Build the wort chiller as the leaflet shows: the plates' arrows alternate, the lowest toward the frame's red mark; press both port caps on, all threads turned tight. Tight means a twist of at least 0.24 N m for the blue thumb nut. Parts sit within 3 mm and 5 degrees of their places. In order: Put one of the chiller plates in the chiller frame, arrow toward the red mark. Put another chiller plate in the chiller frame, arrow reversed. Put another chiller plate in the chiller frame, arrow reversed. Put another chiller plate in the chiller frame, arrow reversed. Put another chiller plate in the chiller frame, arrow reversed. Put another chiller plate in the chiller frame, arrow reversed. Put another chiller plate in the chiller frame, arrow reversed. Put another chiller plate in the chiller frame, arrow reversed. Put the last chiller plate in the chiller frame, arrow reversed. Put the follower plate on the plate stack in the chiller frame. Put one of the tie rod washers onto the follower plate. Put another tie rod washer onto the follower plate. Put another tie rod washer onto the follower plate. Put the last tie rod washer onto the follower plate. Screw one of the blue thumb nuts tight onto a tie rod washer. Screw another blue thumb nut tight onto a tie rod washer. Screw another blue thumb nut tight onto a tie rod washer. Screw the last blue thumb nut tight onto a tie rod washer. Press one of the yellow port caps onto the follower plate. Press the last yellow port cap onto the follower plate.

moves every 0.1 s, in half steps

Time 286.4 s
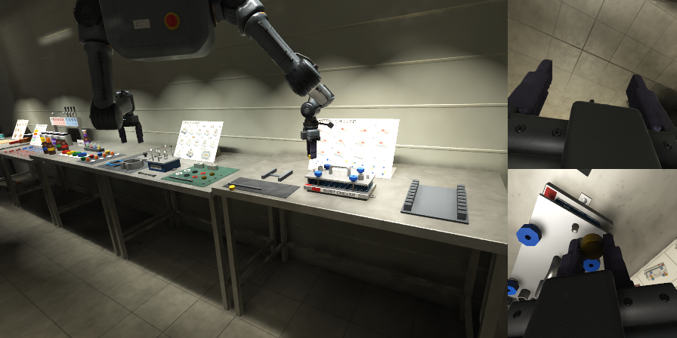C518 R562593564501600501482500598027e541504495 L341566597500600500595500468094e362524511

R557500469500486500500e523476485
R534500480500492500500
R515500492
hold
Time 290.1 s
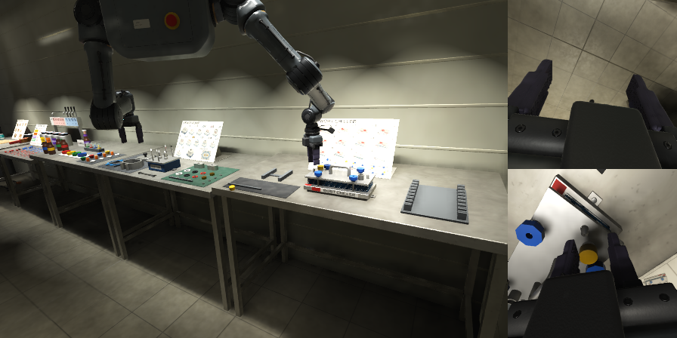C518 R561599562503600501472500596038e541503492 L341566597500600500595500468094e362524511

R380500509502478498500e465518478
R376502510502478498500e468516483
R378502510502476498500e473514489
R379500512502476498500e475514495
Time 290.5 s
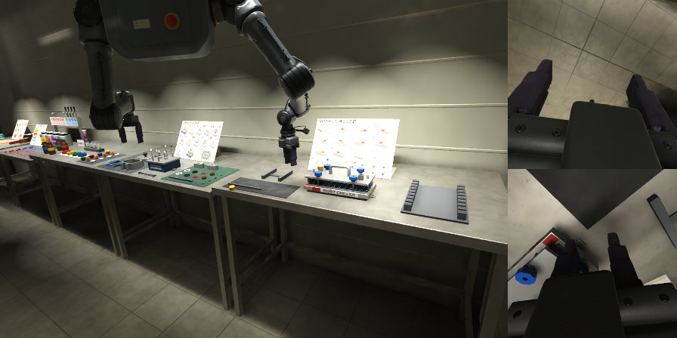C518 R532599564505600502453500588038e534506488 L341566597500600500595500468094e362524511

R376504510502478498500e478514502
R377512512502478498500e485514512
R376524510502476498500e495514527
R376536510502476498500e501514542
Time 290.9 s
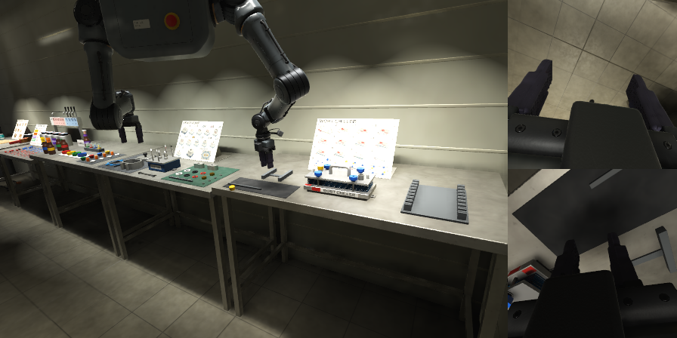C518 R504602566506600504438500579038e531510491 L341566597500600500595500468094e362524511

R378546510502478498500e498520559
R376550510504478500500e490526572
R382550509504478500500
R390544506502478500500
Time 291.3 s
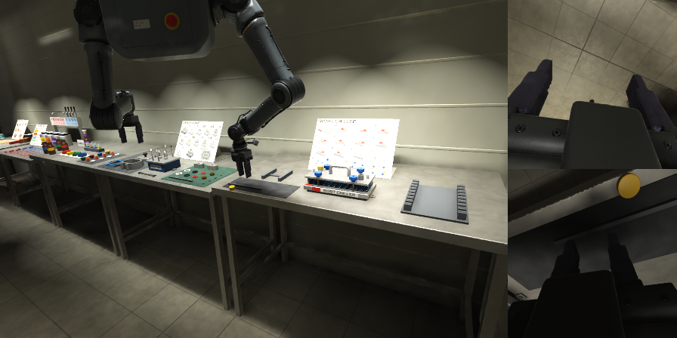C518 R478612568507599508426500567038e528515506 L341566597500600500595500468094e362524511

R408534506502482500500
R438522503502488500500
R468512502
R488504501500498500500
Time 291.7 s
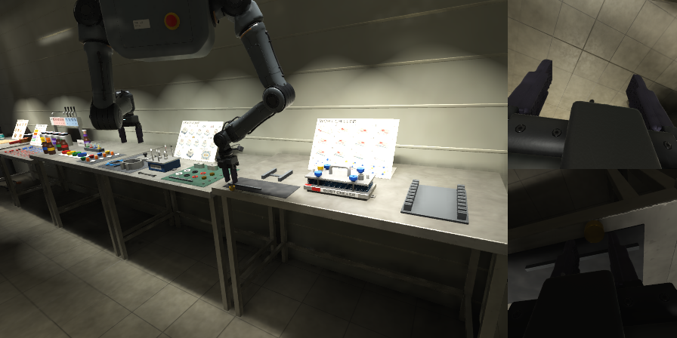C518 R464618569507599509420500560038e521519515 L340566597500600500595500468094e362524511

R498500500
hold
hold
R500500500500502502500
R500502502500504502500
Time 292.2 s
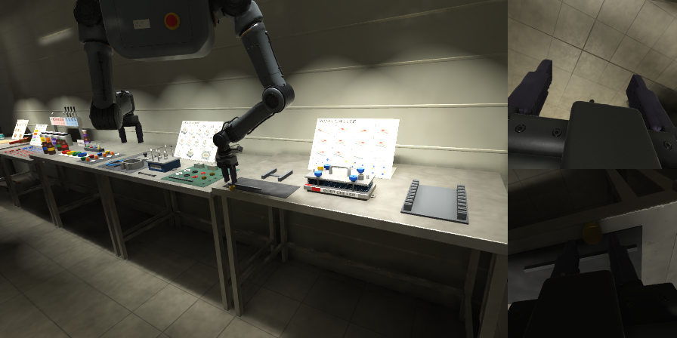C518 R463618569507599509420500560038e521519515 L341566597500600500595500468094e362524511

R502510502498506504500
R502520502498508504500
R500530502
R500534502500502502500
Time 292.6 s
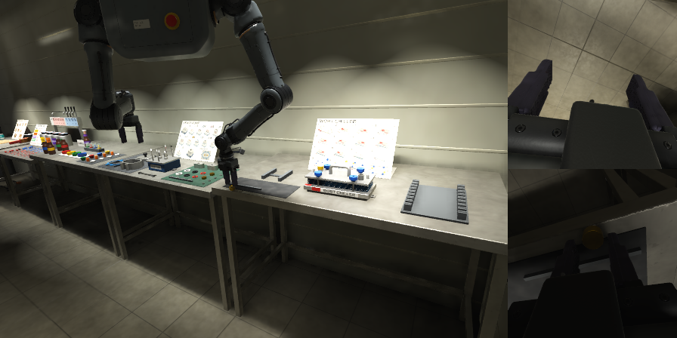C518 R463622570505600508423498563038e519520515 L341566597500600500595500468094e362524511

R500528502
R500518500
R498508500
hold
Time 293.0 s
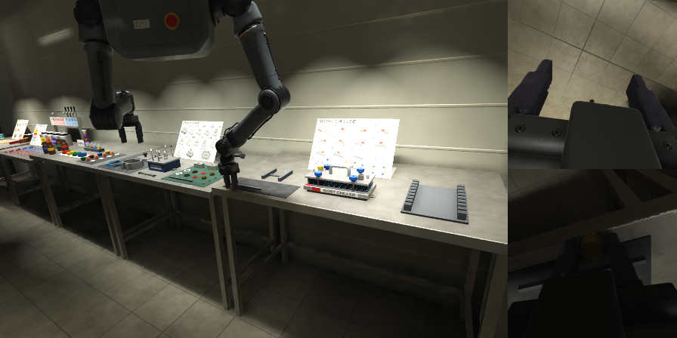C518 R463626570504600508423498564038e517520517 L341566597500600500595500468094e362524511

hold
R500500500500500500462
hold
hold
hold
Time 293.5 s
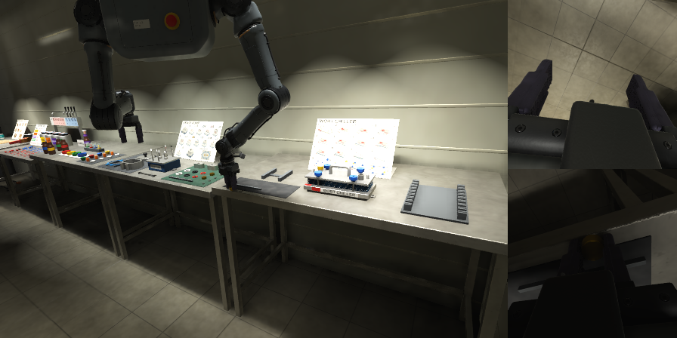C518 R463626570504600508423498564027e517520517 L341566597500600500595500468094e362524511

hold
hold
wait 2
R502486500
R508468497
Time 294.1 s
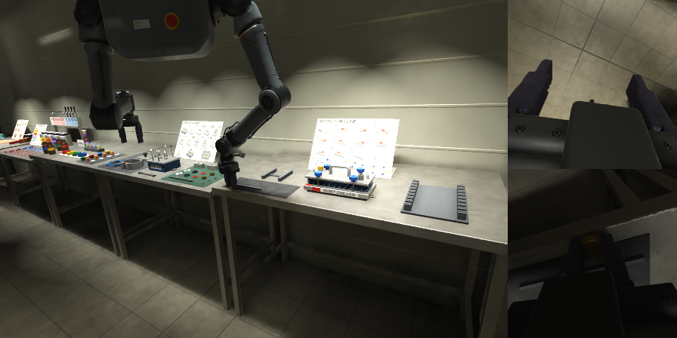C518 R463624570504600508423498564026e518520516 L340566597500600500595500468094e362524511

R525446491500504500500e530486462
R547426485498506500500
R568414476498508500500
R585412472498512500500
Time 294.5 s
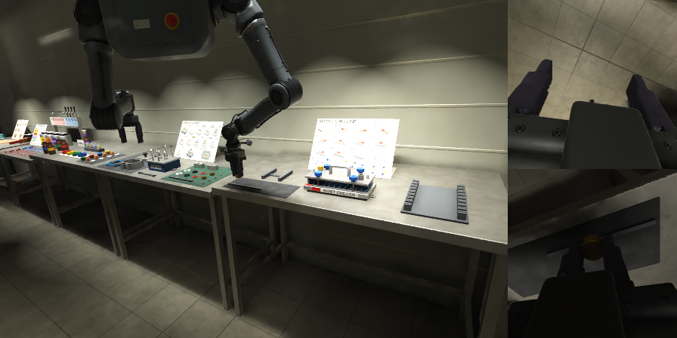C518 R475607566504600508426498568026e527515505 L341566597500600500595500468094e362524511

R595414469498514502500
R601422467498514500500e499466398
R609446464498514500500e488468409
R612474461498514500500e494468432
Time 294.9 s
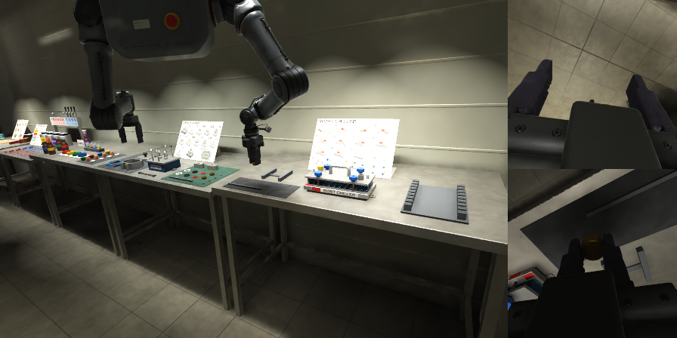C518 R497593559503600506434498575026e529508484 L340566597500600500595500468094e362524511

R615490463498514500500
R613498463498516500500
R613500463496516500500e521466471
R612500461496514500500e522468477
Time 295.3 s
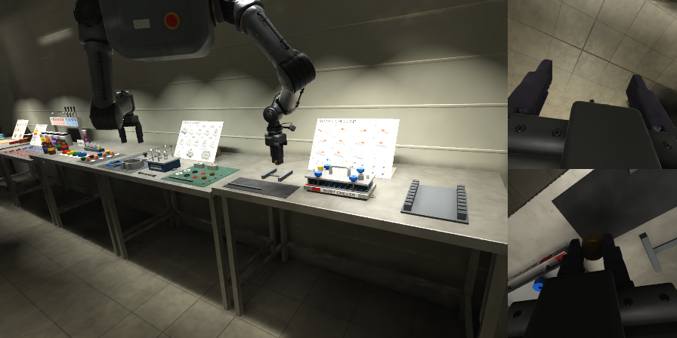C518 R522592551503600504443499582026e533500475 L341566597500600500595500468094e362524511

R609502464498514502500e526466481
R611502463498514502500e526468485
R611500463498514500500e525470489
R611500463498516500500e523474493
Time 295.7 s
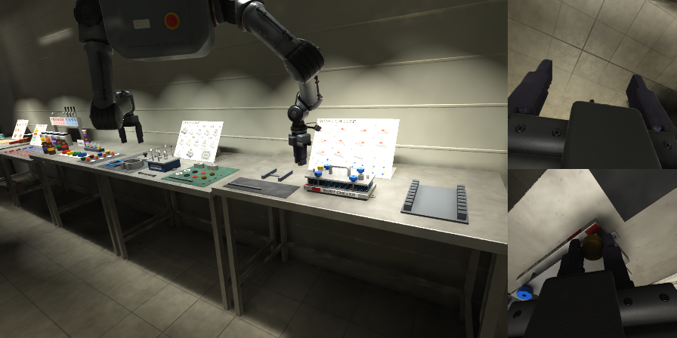C518 R547593543502600502453499588026e538493472 L341566597500600500595500468094e362524511

R611500463498516500500e524476499
R611500463498514500500e525478503
R611500463498514502500e527482509
R610500461498514502500e528484515
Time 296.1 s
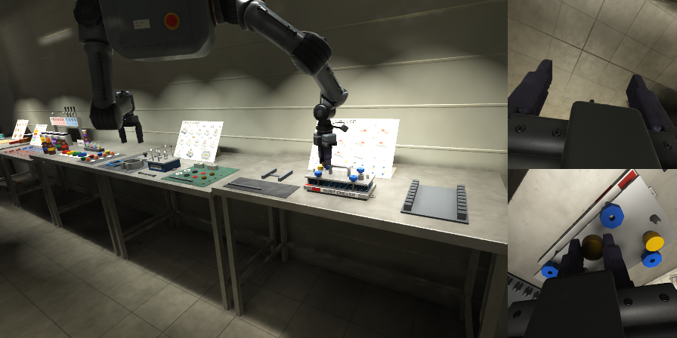C518 R571593534501600501463499593026e544488473 L341566597500600500595500468094e362524511

R611500463498514500500e529486521
R609500466498514500500
R599500467500514502500
R589498470500512500500
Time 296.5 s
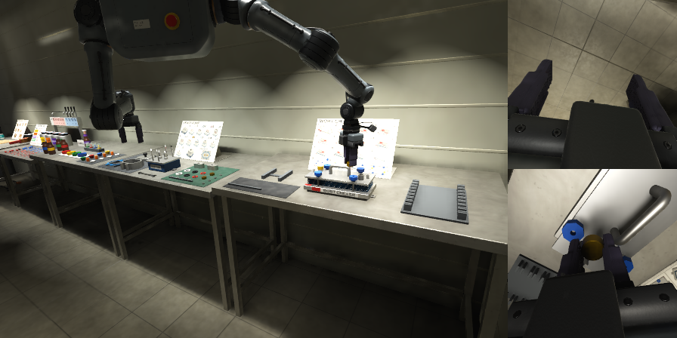C518 R592593528499600500472499596026e551485479 L341566597500600500595500468094e362524511

R564500479498508500500
R539500488498506500500
R517500494
hold
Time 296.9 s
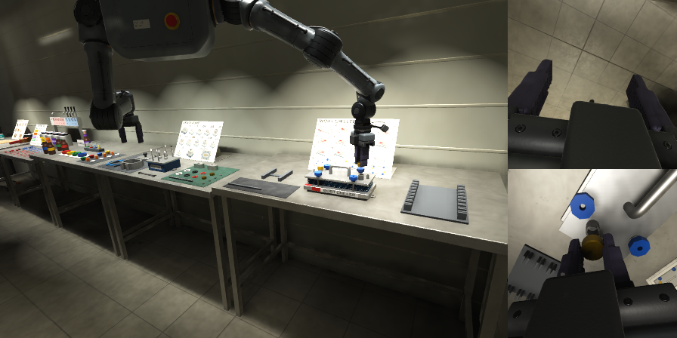C518 R602593524499600500477500597026e555484484 L341566597500600500595500468094e362524511

hold
hold
R502502500
R502506502
R502520502
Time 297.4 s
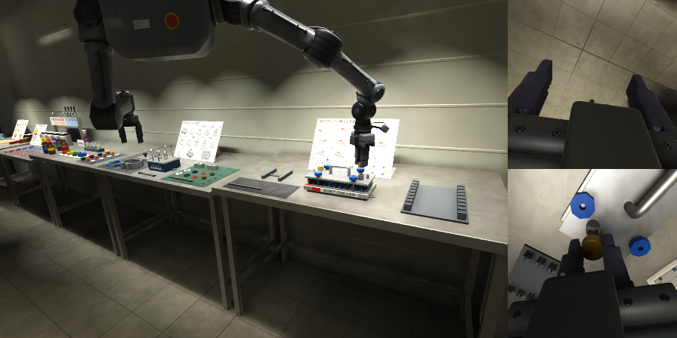C518 R602593525499600500477500597026e555484485 L341566597500600500595500468094e362524511

R502532502
R502538502
R502536500502500498500
R500528500
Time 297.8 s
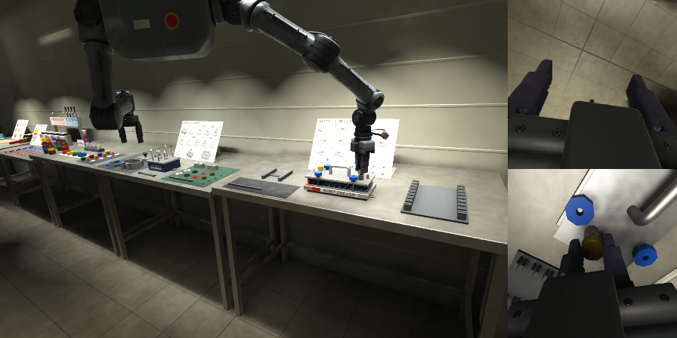C518 R602601525499600500477500597026e554488489 L341566597500600500595500468094e362524511

R498522498
R502518500
R500518500
R502514500
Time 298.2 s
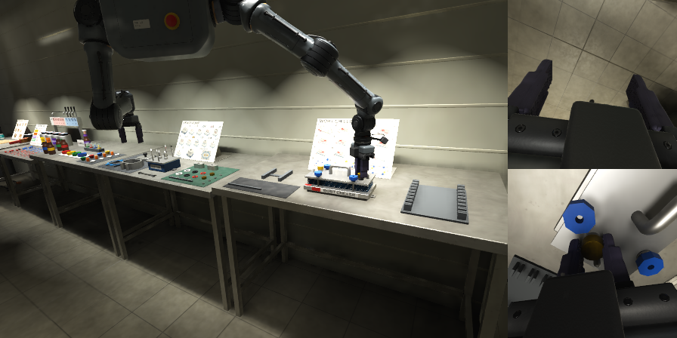C518 R602605525500600500477500597027e554490492 L341566597500600500595500468094e362524511

R502514500
hold
hold
hold
R502508500
